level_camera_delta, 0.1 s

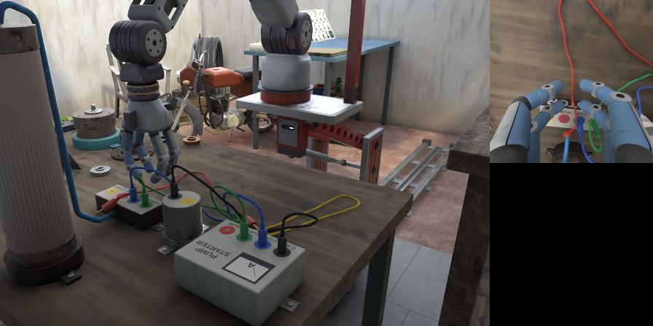R -191 330 776, 0 100 0, 89 0 -46, 24, tips 18 -20 146, 18 20 147, -18 20 146, -18 -20 146. Camera 395, 0 38 93, 100 1 0

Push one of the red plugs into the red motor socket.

R500514500500500500499t500500500i500500500m500500500r500500500
